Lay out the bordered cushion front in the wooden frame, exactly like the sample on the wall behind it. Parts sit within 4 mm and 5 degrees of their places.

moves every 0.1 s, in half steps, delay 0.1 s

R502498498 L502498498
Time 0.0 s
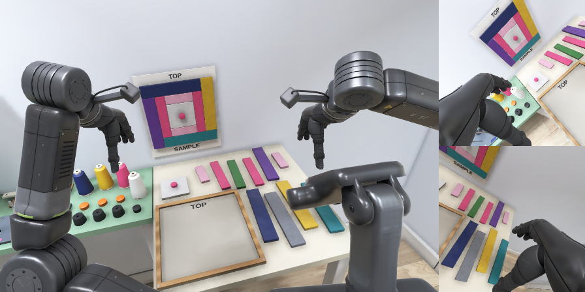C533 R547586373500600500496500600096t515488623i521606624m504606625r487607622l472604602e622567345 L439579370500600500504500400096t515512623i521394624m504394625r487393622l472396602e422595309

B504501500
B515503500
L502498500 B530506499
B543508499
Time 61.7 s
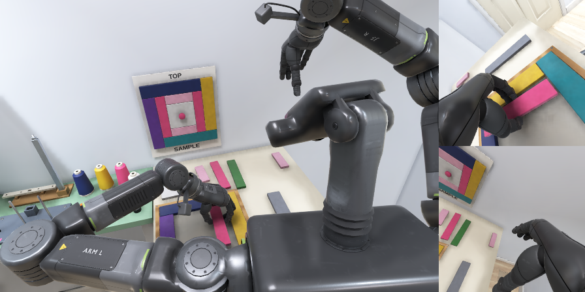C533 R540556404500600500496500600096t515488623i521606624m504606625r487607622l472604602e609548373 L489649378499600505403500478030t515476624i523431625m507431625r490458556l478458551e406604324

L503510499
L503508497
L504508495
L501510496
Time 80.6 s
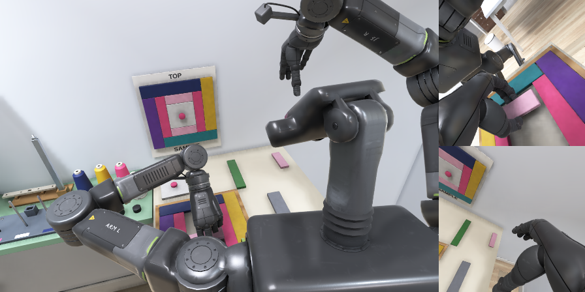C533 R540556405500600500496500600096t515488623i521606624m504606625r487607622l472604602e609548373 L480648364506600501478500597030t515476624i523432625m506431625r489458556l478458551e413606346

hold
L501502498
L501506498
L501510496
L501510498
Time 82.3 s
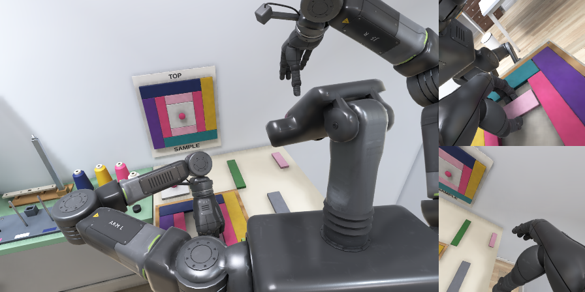C533 R540556405500600500496500600096t515488623i521606624m504606625r487607622l472604602e609548373 L480654364501600500478500597030t515477624i523432625m506431625r489458556l478458551e414607348

L502496501492500499500t500501500i500499500m500499500
L501496503484500497500t500502500i500498500m500498500
L501492503477500494500t500502500i500498500m500498500
L501492503470500494500t500503500i500497500m500497500
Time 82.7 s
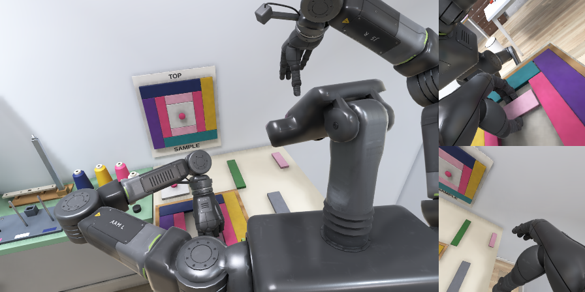C533 R540556404500600500496500600096t515488623i521606624m504606625r487607622l472604602e609548373 L480654364502600493478507597034t514478624i524430625m506429625r489458556l478458551e415607350

L501492503470500494500i500498500m500498500
L503494491478502497500r500501502l500501501
L505496479488502498500
L509498467t501501500l500500501
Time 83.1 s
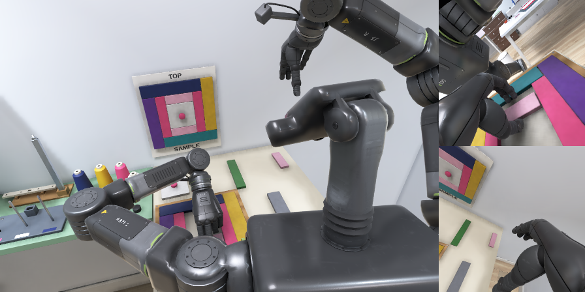C533 R540557405500600500496500600096t515488623i521606624m504606625r487607622l472604602e609548373 L480652364506597475479526594039t514481624i524427625m506427625r490458556l478458551e417610353

L509498467498500499500r500500501l501500501
L506498477t501500500
hold
hold
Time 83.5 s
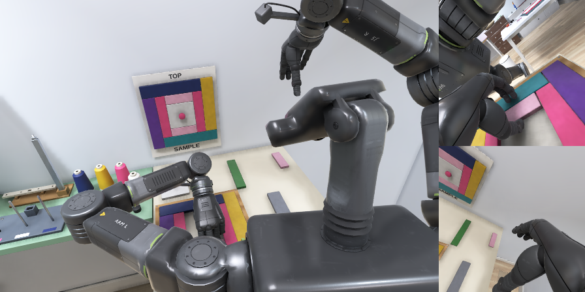C533 R540556404500600500496500600096t515488623i521606624m504606625r487607622l472604602e609548373 L481652358506596472479528594040t515482624i524427625m506427625r490459558l478459553e416610351

hold
hold
L501498504t500502500i500497500m500497500r500500502l500500502
L498494512r500500504l500500503
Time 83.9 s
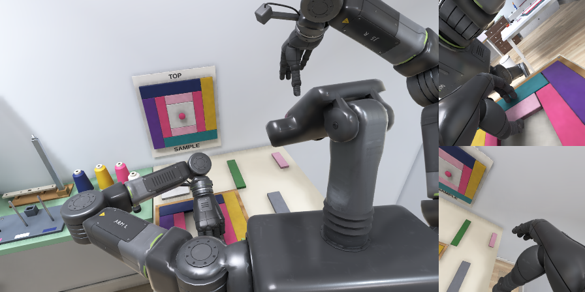C533 R540556405500600500496500600096t515488623i521606624m504606625r487607622l472604602e609548373 L481652358506596472479529594040t515481624i524427625m506427625r490459559l478459553e416610351

L500472513506500502500l501502505e501482504
L502454511509498503500r500499503l501502503e499472502
L517460525509488503500r500500502l501501503
L534482543506478502500r500500502l500500502
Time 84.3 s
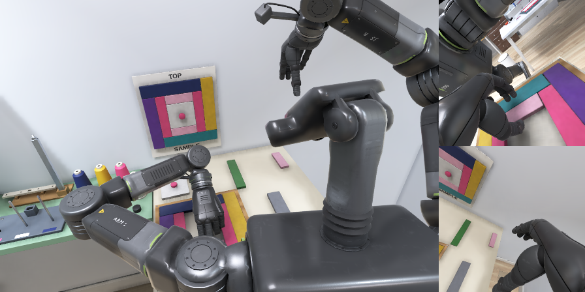C533 R540556405501600500496500600096t515488623i521606624m504606625r487607622l472604602e609548373 L481647361505597476478524594044t515483624i524424625m506424625r490458563l479461558e416607352

L548496563504470501500
L555498574506464502500t500499500r500501501
L557498579508460503500r500501501
L558496577508460503500e529492538
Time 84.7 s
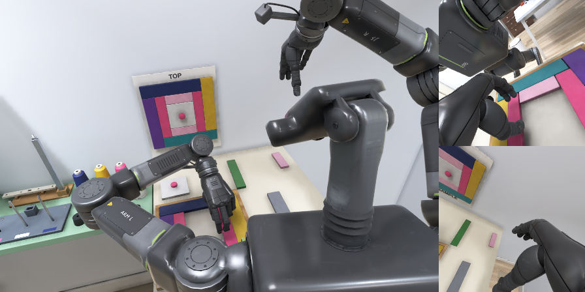C533 R540557405500600500496500600096t515488623i521606624m504606625r487607622l472604602e609548373 L491646374509598481457521588044t515483624i524424625m506424625r490459565l478461559e420607358

L560496578506462502500r500501501e531490538
L558496577505462504500e533490539
L560498578507460505500
L559498580507460505500
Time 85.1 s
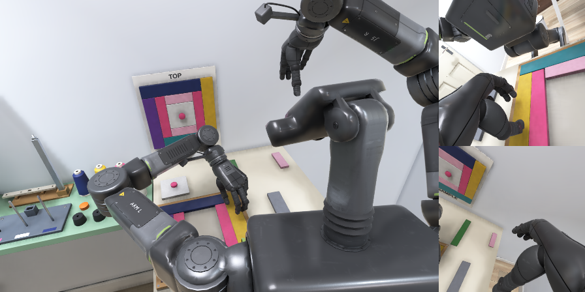C533 R540556404501600500496500600096t515488623i521606624m504606625r487607622l472604602e609548373 L502646391511599487435517574043t515483624i524424625m506424625r490460566l478461559e427605366

L559496580507460505500
L560496578505460504500e541490535
L560496578505460504500e544486537
L560496578504462506500
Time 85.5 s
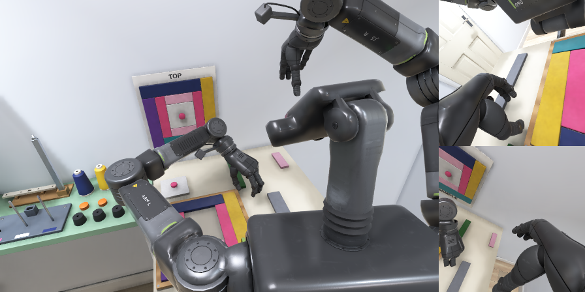C533 R540556404501600500496500600096t515488623i521606624m504606625r487607622l472604602e609548373 L514645407510599492417513554043t515483624i524424625m506424625r490460566l478461559e434604373

L560498578504462506500
L559498580504460506500
L559498580504460506500e557484532
L560496578504460508500
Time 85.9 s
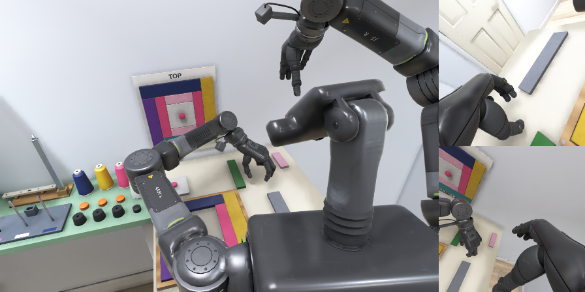C533 R541556405501600500496500600096t515488623i521606624m504606625r487607622l472604602e609548373 L525645424508600497405508530043t515483624i524424625m506424625r490460566l478461559e444602380

L560496578504462508500
L560498578504462508500
L559498580502460507500
L559498580502462505500e586488528
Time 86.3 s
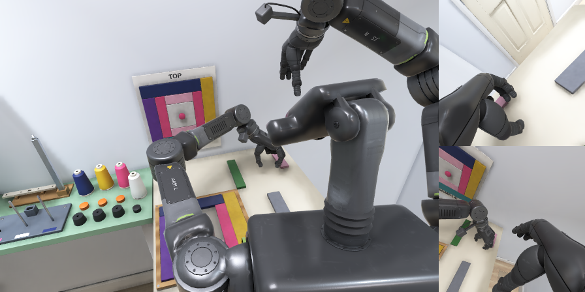C533 R541556405500600500496500600096t515488623i521606624m504606625r487607622l472604602e609548373 L537645440503600499400503504043t515483624i524424625m506424625r490460566l478461559e458599387

L559506580502466505500e599494526
L557512579502472505500e610504519
L544520557501480503500
L526524534502490501500
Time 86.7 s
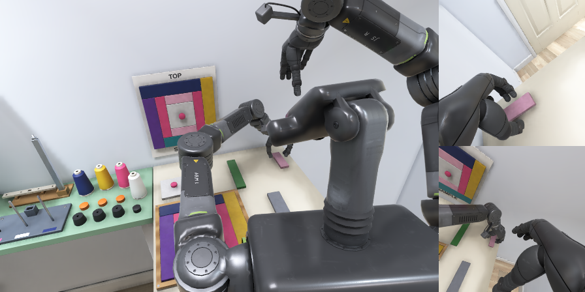C533 R541556405500600500496500600096t515488623i521606624m504606625r487607622l472604602e609548373 L549647456500600499402500481043t515482624i524424625m506424625r490460566l478461559e477598392

L510516514
hold
hold
L499498497
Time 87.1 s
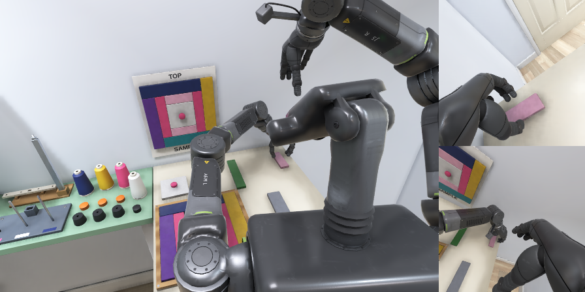C533 R541556405500600500496500600096t515488623i521606624m504606625r487607622l472604602e609548373 L551650459500600500402500479043t515482624i524424625m506424625r490460566l478461559e485600392

hold
L499506497
L499516497
L499524497
